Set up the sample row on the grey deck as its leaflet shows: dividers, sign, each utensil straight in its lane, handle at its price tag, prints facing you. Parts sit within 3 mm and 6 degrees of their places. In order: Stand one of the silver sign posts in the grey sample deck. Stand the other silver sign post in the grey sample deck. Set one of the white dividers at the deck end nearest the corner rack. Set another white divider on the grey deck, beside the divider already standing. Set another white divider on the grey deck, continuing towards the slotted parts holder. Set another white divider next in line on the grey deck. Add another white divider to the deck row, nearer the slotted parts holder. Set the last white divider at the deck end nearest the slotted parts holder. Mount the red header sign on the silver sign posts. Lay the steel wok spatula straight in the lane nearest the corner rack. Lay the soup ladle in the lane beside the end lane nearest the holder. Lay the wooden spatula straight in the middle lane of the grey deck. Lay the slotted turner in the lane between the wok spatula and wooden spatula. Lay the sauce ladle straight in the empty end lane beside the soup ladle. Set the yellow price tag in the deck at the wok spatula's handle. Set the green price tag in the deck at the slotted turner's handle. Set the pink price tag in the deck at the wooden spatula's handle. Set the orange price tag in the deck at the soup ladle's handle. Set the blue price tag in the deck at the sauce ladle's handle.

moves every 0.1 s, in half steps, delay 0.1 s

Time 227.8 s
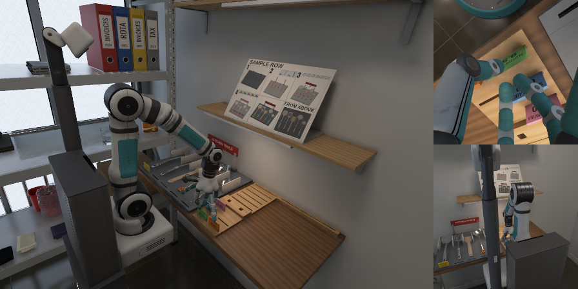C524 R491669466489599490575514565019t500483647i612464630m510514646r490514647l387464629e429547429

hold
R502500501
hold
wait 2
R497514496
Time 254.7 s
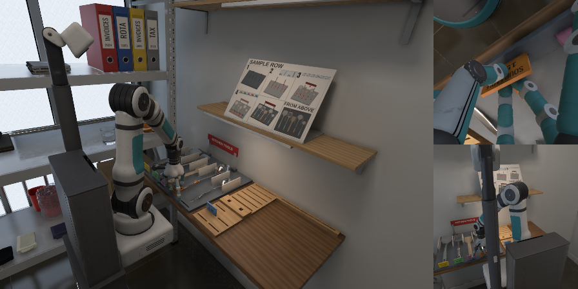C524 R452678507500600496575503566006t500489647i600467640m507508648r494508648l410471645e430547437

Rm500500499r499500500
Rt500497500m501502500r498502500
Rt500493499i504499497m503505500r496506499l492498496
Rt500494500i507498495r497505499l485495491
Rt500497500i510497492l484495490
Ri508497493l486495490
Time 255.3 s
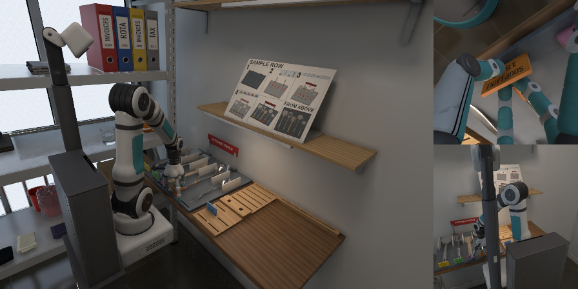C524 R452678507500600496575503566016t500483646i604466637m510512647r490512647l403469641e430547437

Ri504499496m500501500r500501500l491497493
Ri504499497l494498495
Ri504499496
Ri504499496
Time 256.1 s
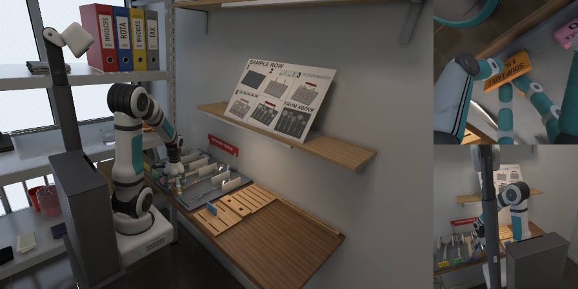C524 R452672507500600496575503566019t500482646i610464632m510514647r490514647l387463629e429547433

R572456469503500499500i504499496
R598466460504500500500
R609474456
R605484451503502499500
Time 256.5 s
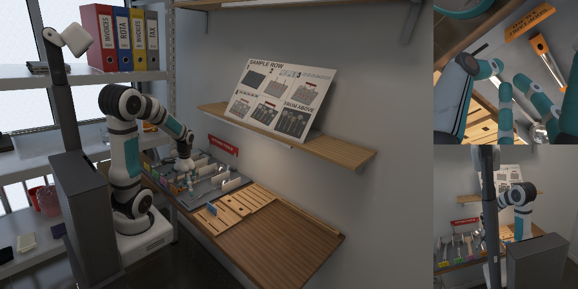C524 R468665501500600499575501567019t500482646i611464631m510514647r490514647l387463629e427547427

R595494445
R581504440501500498500
R571514439
R565520437
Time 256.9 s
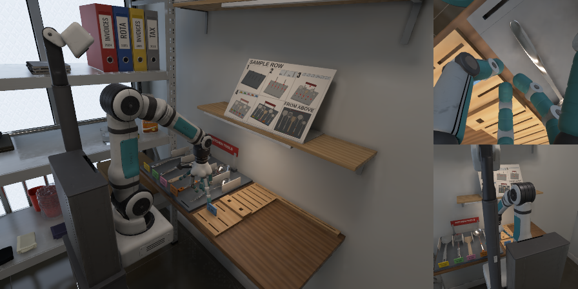C524 R489665487499600500575500566019t500482646i611464631m510514647r490514647l387463629e428547428

R561522436
R550520443
R538516457498502499500
R521508475
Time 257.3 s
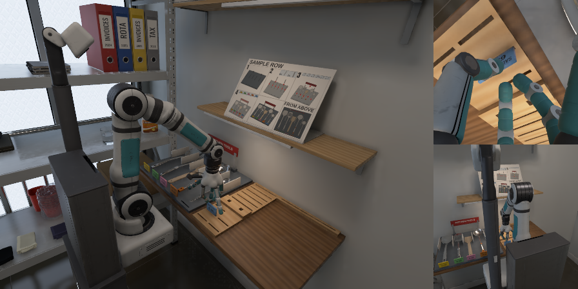C524 R500669476499600500575500566019t500482646i611464631m510514647r490514647l387463629e432547431

R508502490
hold
hold
R498516499
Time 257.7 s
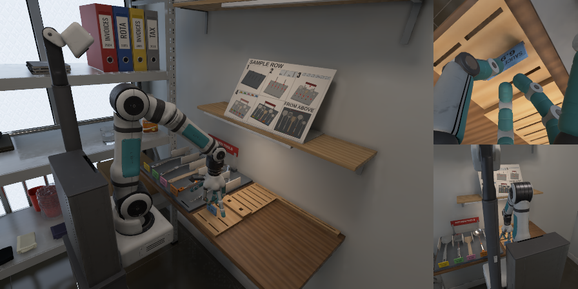C524 R501669475500600500575500566019t500482646i611464631m510514647r490514647l387463629e432547431

R499532497
R501538498
R501534498
R499520497
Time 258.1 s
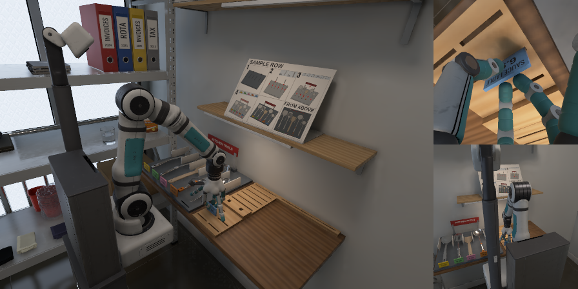C524 R501676475500600499575501566019t500482646i611464631m510514647r490514647l387463629e435547433

hold
hold
Rt500501500i502499498m498498500r501499500
Rt500505500m496495500r503496500
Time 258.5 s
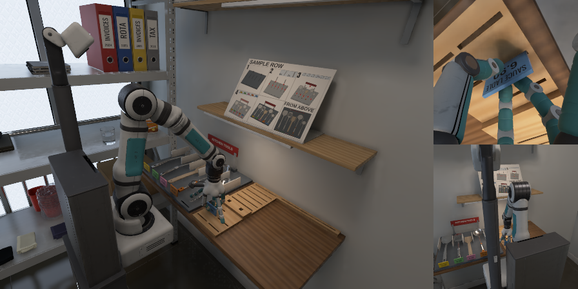C524 R501678475500600500575500566019t500483646i611464631m510514647r490514647l387463629e437547434

hold
Rt500505500m496495499r503496500
Rt500505500m496495499r503496500
Rt500505500m496494501r504496500
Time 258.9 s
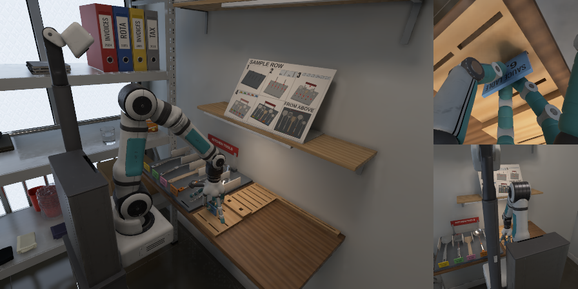C524 R501678475500600500575500566007t500489647i611464631m506508647r492509647l387463629e437547434

Rt500501500m496495502r505495500
Rt500501499m498497498r506494501
Rt500506496i500500499m494493493r505495495
Rt500512493i497501502m492490490r507492491l504501503
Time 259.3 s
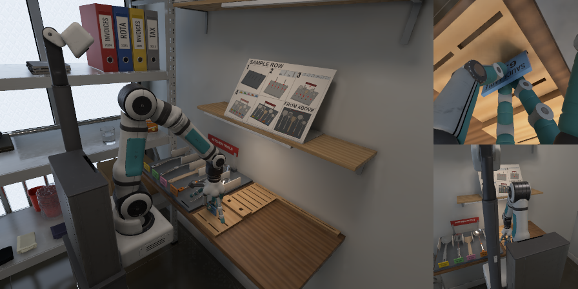C524 R501678475500600500575500566004t500489647i611464631m506507649r494507650l387463629e437547434

Rt500515491i495502505m490488489r509490488l507502506
Rt500513492i495502504
Rt500512493i496501503l506502505
Ri495501503l506502505
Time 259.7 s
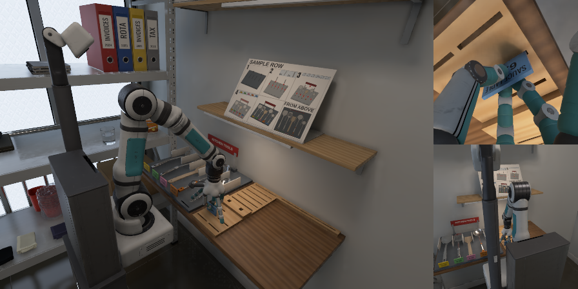C524 R501678475500600500575500566002t500491646i604467637m506507648r494507647l394466635e437547434

Ri494502504l506502505
R498496499i494502504m491487491l506502504
R496476500i494502504l502501502
R487458499
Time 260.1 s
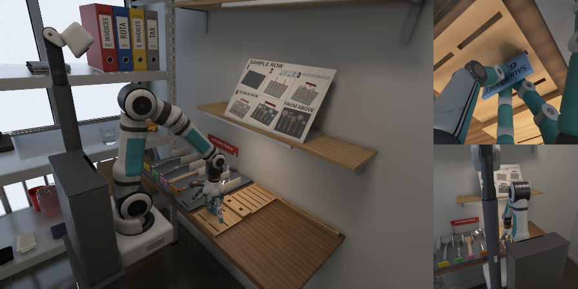C524 R501677475500600499575501566002t500491646i598468641m506507648r494507647l401468641e437547434

R452458501r509490492l502501501
R415470505
R398484514
R403496526l503501502
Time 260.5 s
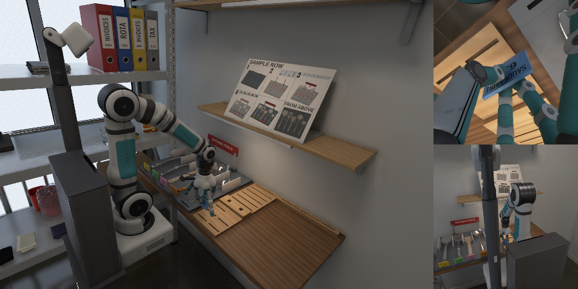C524 R488669476500600500576500566002t500491646i594469643m506507648r494507647l403469642e425547426

R424506538
R445512545
R461514545
R473512540
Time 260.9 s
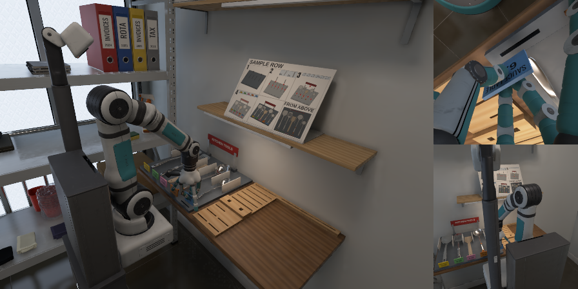C524 R472671486501600499575500566002t500491646i594469643m506507648r494507647l406470643e423547422

R486508524502500501500
hold
hold
hold
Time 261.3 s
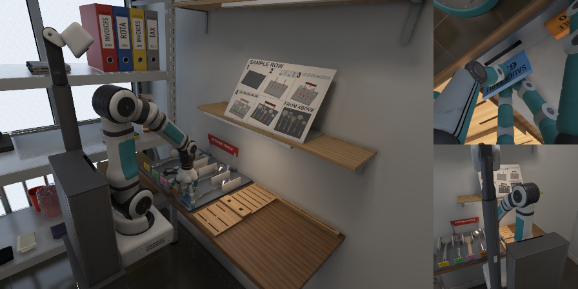C524 R470672489500600500576500566002t500491646i594469643m506507648r494507647l406470643e424547423

hold
R495508493504500505500
R492516486508502507500
R495516488507502504500
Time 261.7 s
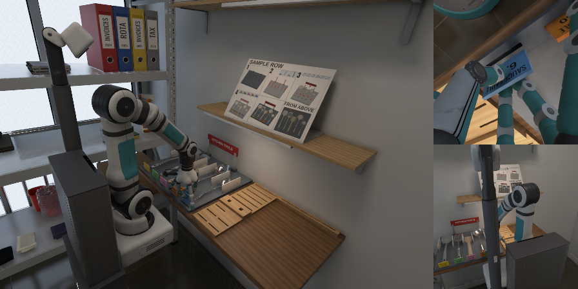C524 R469674488498600502576500565002t500491646i594469643m506507648r494507647l406470643e424547423

R498516495
R501518498
R501518498t500509495m493490493r507492494
R501510498t500503499m498496498r502497498
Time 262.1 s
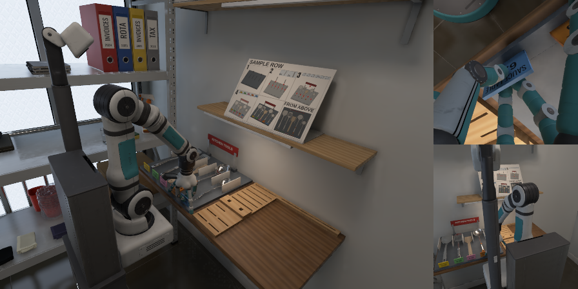C524 R469678488497600504576500565003t500491646i594469643m506507648r494507647l406470643e425547425

Rt500499500m500501500r500501500
R501500498r500501500
Rt500499499m500501499r500501499
Rm501500499r500501499
Rt500497500m502502500r499502500
Rt500493500i506498496m504506500r497505500l494498496
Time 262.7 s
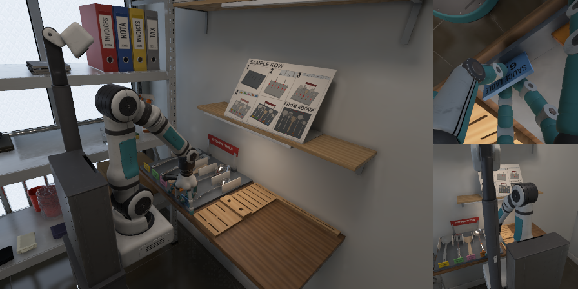C524 R469678488497600504576500565007t500489646i594469643m507509648r492509647l406470643e426547425

Ri510497493m503505499l490497493
Ri514495490l490497493
Rt500500501i511496492l490496492
Ri508497493l491497492
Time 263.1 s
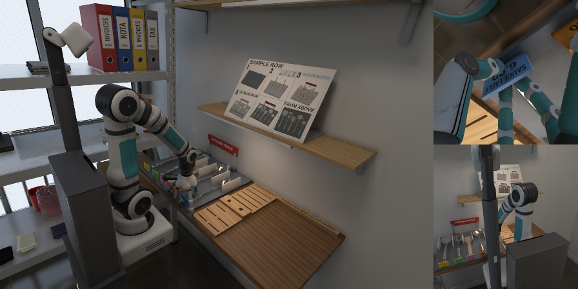C524 R469678488497600504576500565019t500482646i606466635m510514647r490514647l396467637e426547425

Ri505499496l493497494
Ri503499497
Rm499500500l498499498
R501496498i501500499
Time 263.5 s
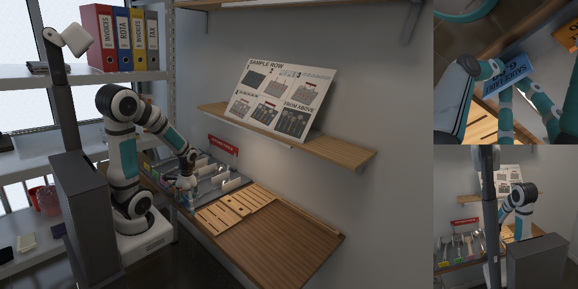C524 R469678488497600504576500565019t500483647i611464631m511514647r489514647l388463630e426547425

R501474498i503499497l499500499
R506450494l497499497
R526444473
R551448450498500499500
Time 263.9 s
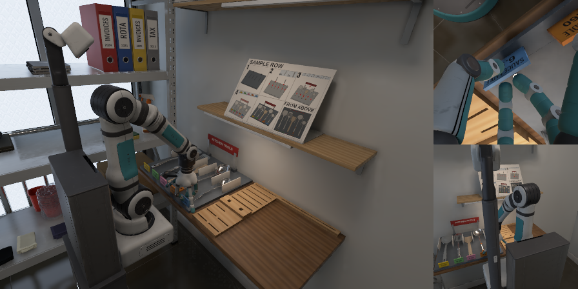C524 R470671487497600504576499565018t500483647i611464631m510514647r489514647l389464631e420547420

R571454434
R580460426497500498500
R585462421495500497500
R585462421
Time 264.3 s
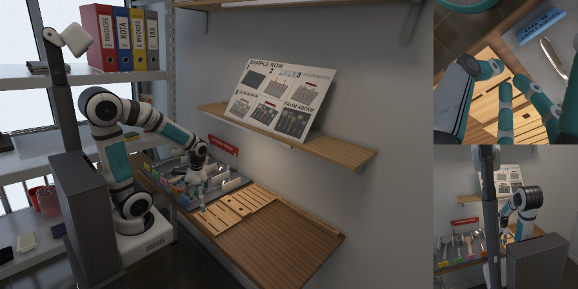C524 R485662472498600503576499565018t500483647i611464631m510514647r489514647l389463630e415548420

R584464423495498497500
R579466427
R563472441497500498500
R544480458497500498500
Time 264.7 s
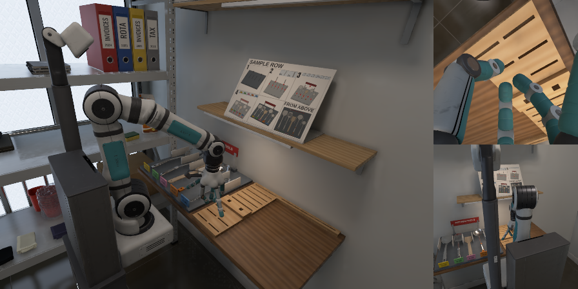C524 R500655458499600501575500566018t500483647i611464631m510514647r489514647l389463630e416548424

R522490478
hold
R501500498
hold
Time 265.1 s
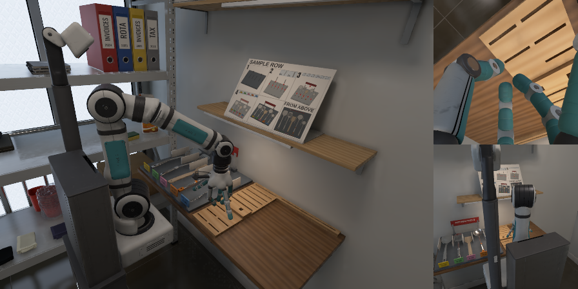C524 R506652453500600500575500566018t500483647i611464631m510514647r489514647l389463630e418547425

R501500503
R496504520500492500500
R487506543500484500500
R478512568500474500500
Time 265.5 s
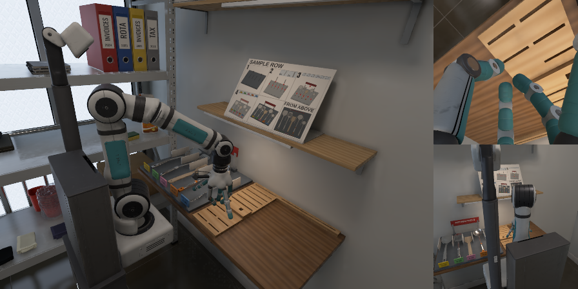C524 R505653456500600500573500569018t500483647i611464631m510514647r489514647l389463630e419547425

R474514588500466500500
R469516602500460500500
R468518608502458501500
R468518608502458501500
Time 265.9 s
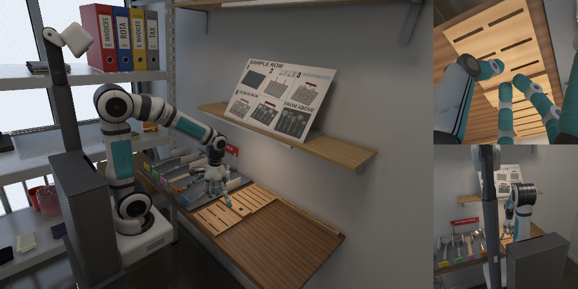C524 R499656476500600499552501585018t500483647i611464631m510514647r489514647l389463630e425547427

R468518608502458501500
R468518608504458500500
R468518608503460502500
R469514602502462501500
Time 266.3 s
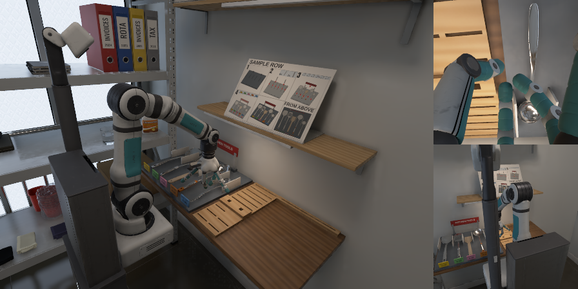C524 R493660497500600499527501596018t500483647i611464631m510514647r489514647l389463630e432547433

R471512594503464499500
R473510586504466497500
R473508581504468497500
R474506579504468497500
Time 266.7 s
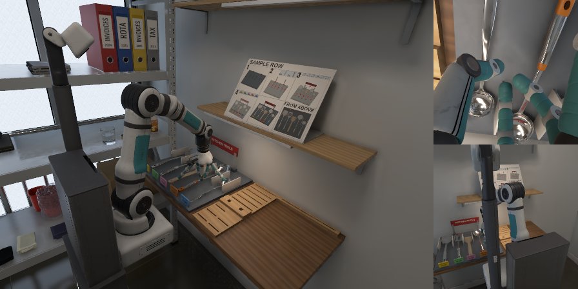C524 R486663518501600499500501600018t500483647i611464631m510514647r489514647l389463630e438549444

R474504579502468497500
R473504577502470497500
R473506577504470497500
R473506577504470497500
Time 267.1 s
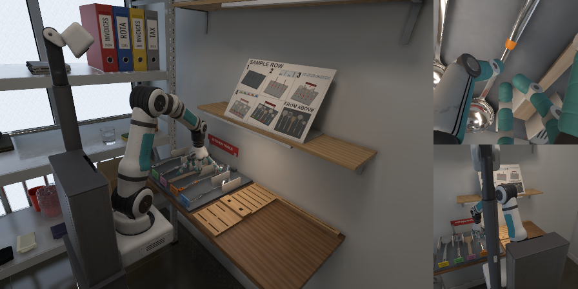C524 R480664536504600501477500597018t500483647i611464631m510514647r489514647l389463630e440552455

R472504578505470496500
R472504578503470495500
R473504577502470497500
R473506577504470497500
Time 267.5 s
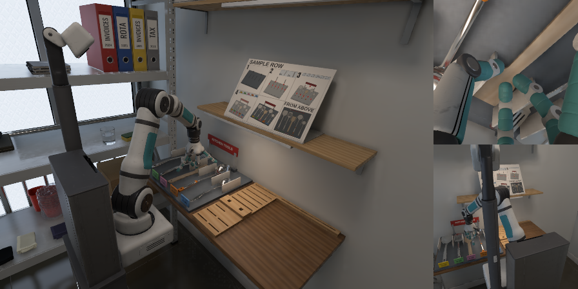C524 R474666556507600503453500588018t500483647i611464631m510514647r489514647l389463630e441558469

R475504573504470497500
R479502559502476497500
R483502543502484497500
R491500520503492499500
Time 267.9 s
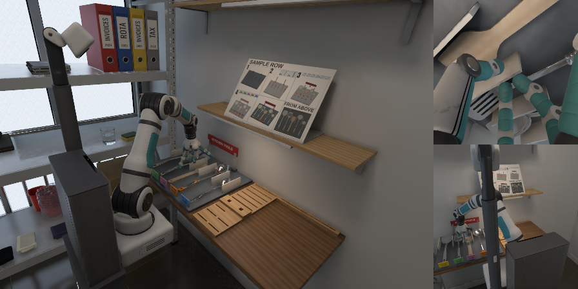C524 R469667571508600506436501577018t500483647i611464631m510514647r489514647l389463630e440563478

R498498503
hold
hold
hold
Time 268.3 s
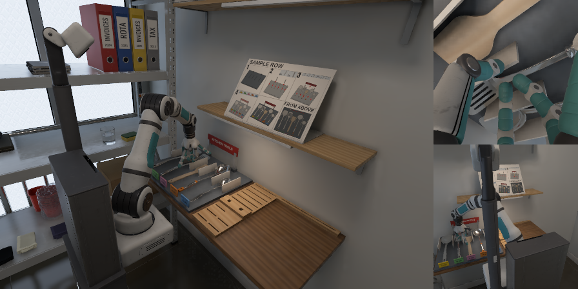C524 R468668572508599507435500576018t500483647i611464631m510514647r489514647l389463630e440563478

hold
R499496497
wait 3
R502512497
R504528497
R505528498
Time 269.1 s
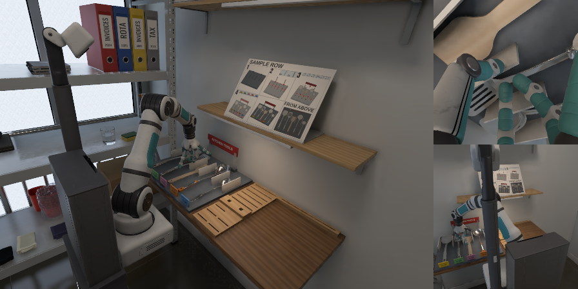C524 R469671572508599507435500576018t500483647i611464631m510514647r489514647l389463630e441564479

R505518498
R506506494
R506500490
R506498490
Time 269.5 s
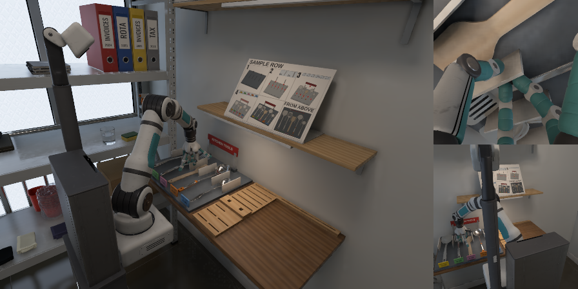C524 R470673572508599507435500576018t500483647i611464631m510514647r489514647l389463630e442564480

R506498490
hold
R498496499
R496492503
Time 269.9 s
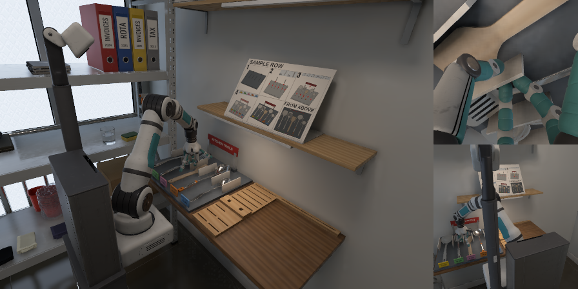C524 R471673571508599507435500576018t500483647i611464631m510514647r489514647l389463630e442564479

R494488503
R497478501
R498470499
R499476497
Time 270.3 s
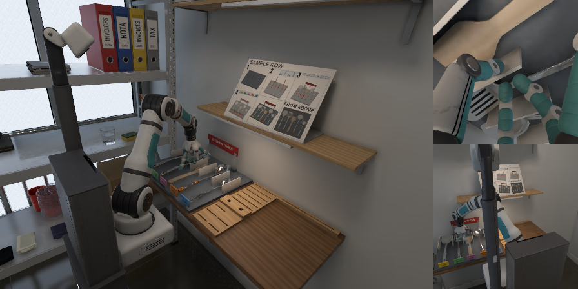C524 R470670572508599507435500576018t500483647i611464631m510514647r489514647l389463630e441564479

R499490497500498500500
hold
hold
R489478487
